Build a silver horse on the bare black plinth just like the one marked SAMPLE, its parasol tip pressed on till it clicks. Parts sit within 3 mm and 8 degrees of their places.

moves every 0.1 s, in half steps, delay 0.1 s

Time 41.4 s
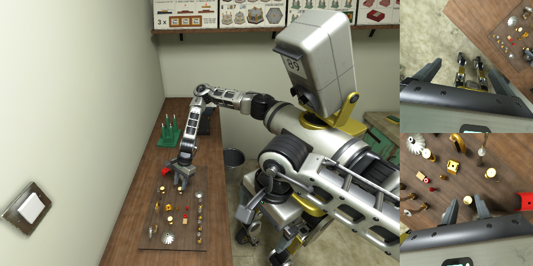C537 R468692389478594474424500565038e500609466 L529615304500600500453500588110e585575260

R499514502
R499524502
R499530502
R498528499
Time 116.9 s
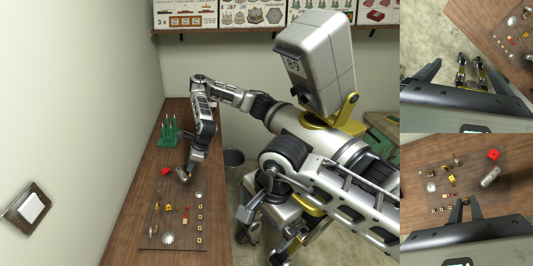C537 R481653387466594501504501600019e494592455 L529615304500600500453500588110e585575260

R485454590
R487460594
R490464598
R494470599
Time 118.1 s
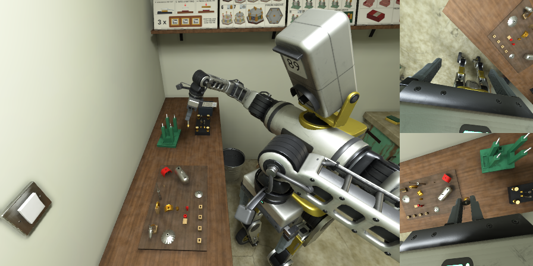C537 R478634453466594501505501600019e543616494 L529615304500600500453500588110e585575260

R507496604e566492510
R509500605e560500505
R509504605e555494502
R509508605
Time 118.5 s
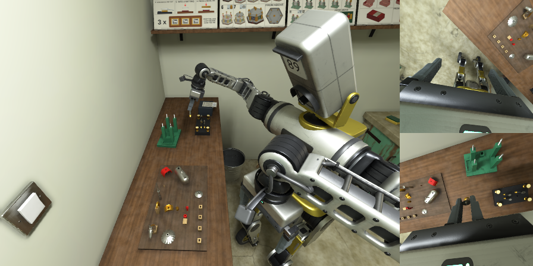C537 R480634476466594501505501600019e558616496 L529615304500600500453500588110e585575260

R512512604
R515514601
R518518600e521508497
R518522600e517510497
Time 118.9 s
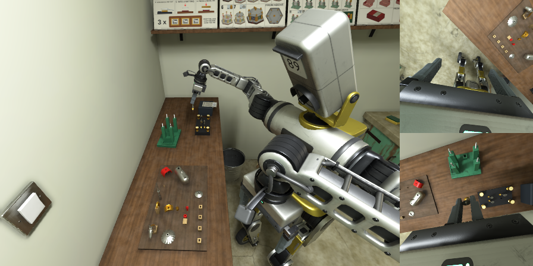C537 R484637499466594501505501600019e567615495 L529615304500600500453500588110e585575260

R519528598502502501500e512508497
R523534594
R527542591
R532552585
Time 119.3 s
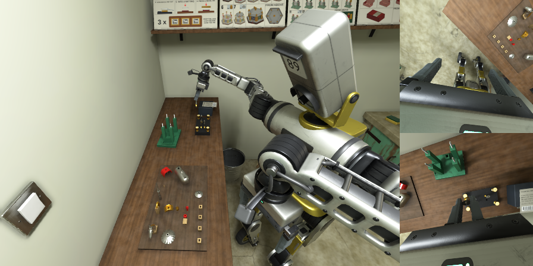C537 R488643521466594501506501600019e570617495 L529615304500600500453500588110e585575260

R535560575
R534574559e510524494
R532584544e512534490
R529592527e514534489
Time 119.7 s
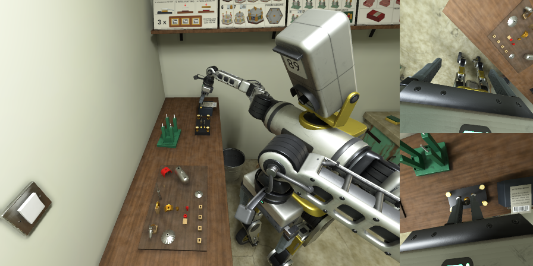C537 R496658536466594502506500600019e572620494 L529615304500600500453500588110e585575260

R524592514e512534488
R517578506e508532488
R512562503
R506546501
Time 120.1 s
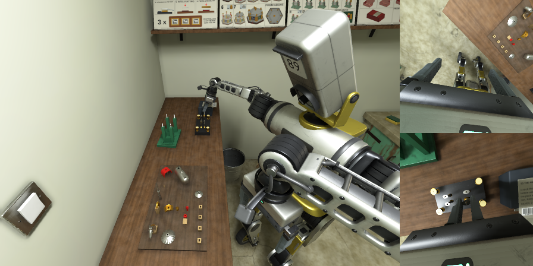C537 R501677539466594502506500600019e574628491 L529615304500600500453500588110e585575260

R504534500
R503518499
hold
hold
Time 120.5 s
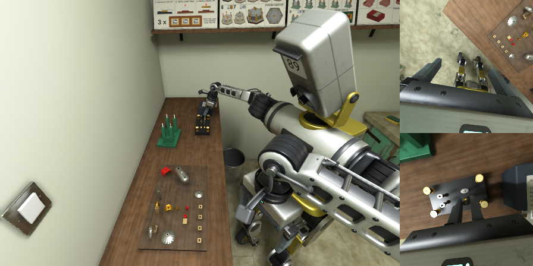C537 R502683539466594502506500600019e575630490 L529615304500600500453500588110e585575260

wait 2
R498504499501500498500
R498512499502500496500
R498516499502500496500
R500518500
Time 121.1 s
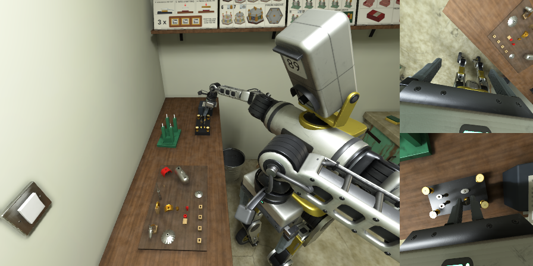C537 R502685539467594503506499600019e574630490 L529615304500600500453500588110e585575260

R499518502
R501518503
R502512501
R500506500
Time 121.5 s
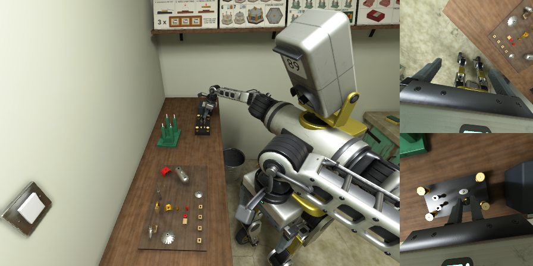C537 R501689539468595503506499600019e573631490 L529615304500600500453500588110e585575260

R500504500
hold
hold
R500500500500500500510
hold
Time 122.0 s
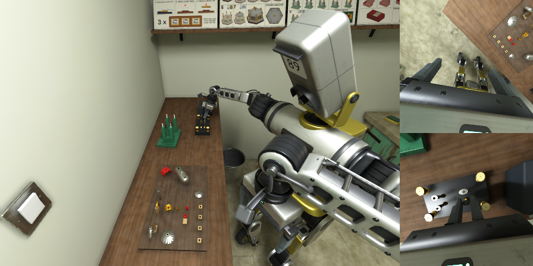C537 R501689539468595503506499600019e573632490 L529615304500600500453500588110e585575260

hold
hold
R500496500
R500486500
R500474500e504496502
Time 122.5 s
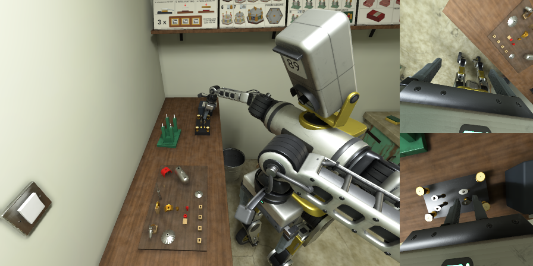C537 R501689539468595503506499600029e573631490 L529615304500600500453500588110e585575260

R500460500e504494502
R497456488500502500532
R491458464501506498500
R486466438499514497500
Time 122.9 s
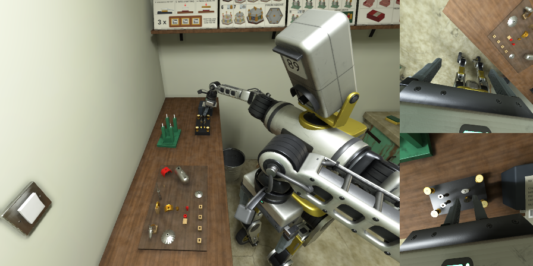C537 R501681538467594503507499600029e575630490 L529615304500600500453500588110e585575260

R479476416497518496500
R476486404497520496500e513504495
R475490401499522497500e504510495
R473492400499522497500e494506499
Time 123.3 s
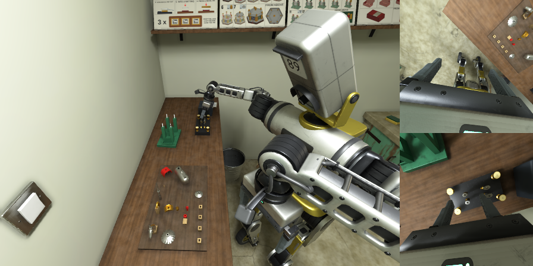C537 R497675521471595507519499598061e579629490 L529615304500600500453500588110e585575260

R474496398497522496500e483504503
R474498398497522496500e475504506
R476498399497522496500e466506506
R476498399495522496500e456502508
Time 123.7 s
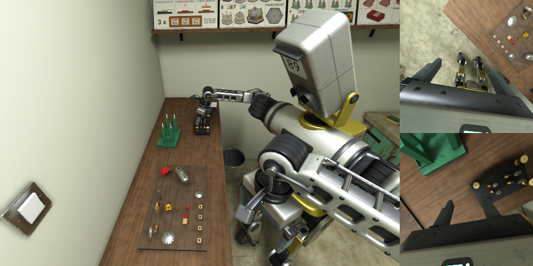C537 R491674499474596512536498593061e577630490 L529615304500600500453500588110e585575260

R476500399495522496500e445498509
R475502401497522496500e436498509
R475502401496522498500e426494506
R474504398496522498500
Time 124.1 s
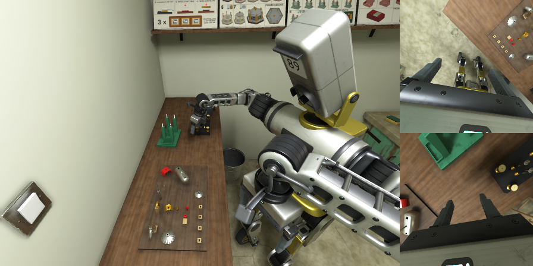C537 R485674476479597514551499586061e565630492 L529615304500600500453500588110e585575260

R474504398497522496500e401450507
R475504401497522496500e390424502
R478506400495522497500e384410488
R478508400495522497500e379412470
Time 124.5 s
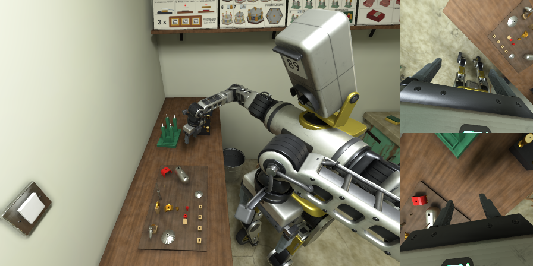C537 R479675454483597516564499577061e543619493 L529615304500600500453500588110e585575260

R476510399495522496500
R474510398495522497500
R474512398496522498500e402468427 Le500500500
R479514407496520498500e419484429
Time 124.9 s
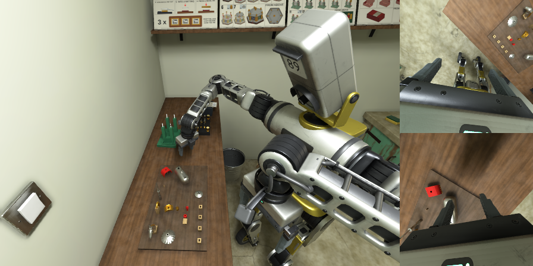C537 R474677432488598516576499565061e516603483 L529615304500600500453500588110e585575260

R482516422496516498500e437488433
R485514444496512500500
R492514467
R496510485500502500500
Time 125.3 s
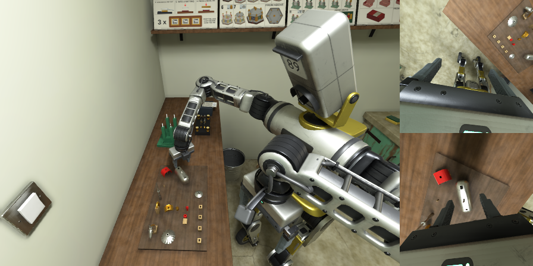C537 R469681414491598515584499554061e501600468 L529615303500600500453500588110e585575260

hold
hold
R499500502
hold
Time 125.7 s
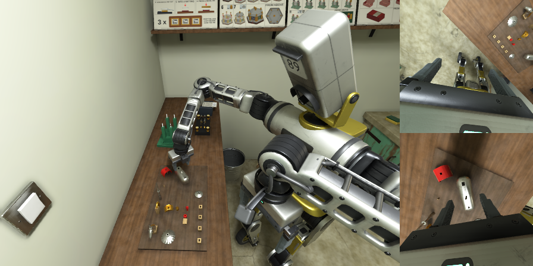C537 R469682413491598515584499554061e500600466 L529615304500600500453500588110e585575260

hold
R498514499497500501497
R498530499
R497548501500502500500
R496560500499502502500
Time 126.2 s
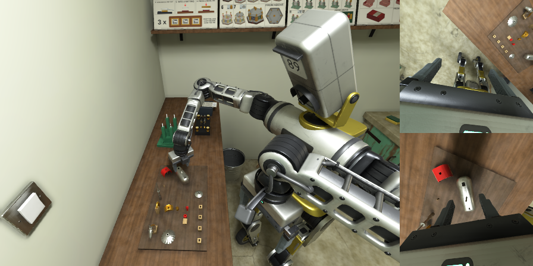C537 R469685413491599514584500554058e499602466 L529615304500600500453500588110e585575260

R497562501
R500554500
R500538500
R498524499
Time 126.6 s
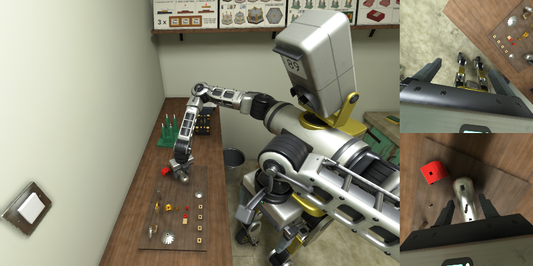C537 R468698413490599514585501553058e497606462 L529615304500600500453500588110e585575260

R500512500498500499500
hold
hold
hold
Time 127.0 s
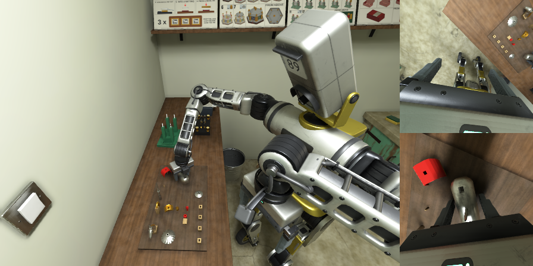C537 R468701413491599513585501553058e496607461 L529615304500600500453500588110e585575260

R500500500500500500494
R500500500
R500500500500500500494
hold
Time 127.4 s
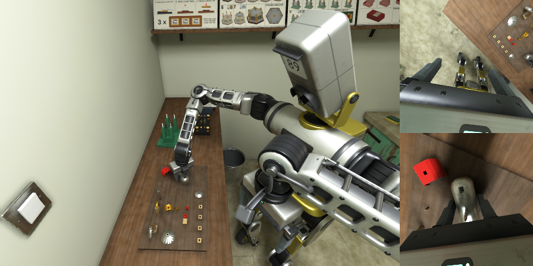C537 R468701413491599513585501553046e496607461 L529615304500600500453500588110e585575260

R500500500500500500494
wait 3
R500500500500500500494
hold
hold
R500494500502502501500
R500486500
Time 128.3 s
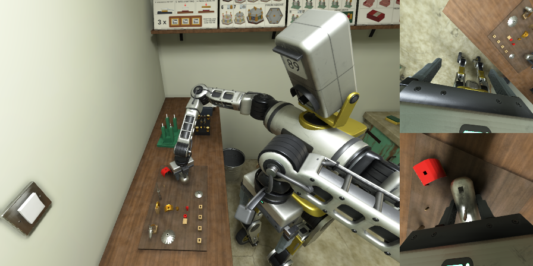C537 R468701413491599513585501553044e496607461 L529615304500600500453500588110e585575260

R499476497
R501470503500498500500
R505464518500488500500
R508462533500478500500
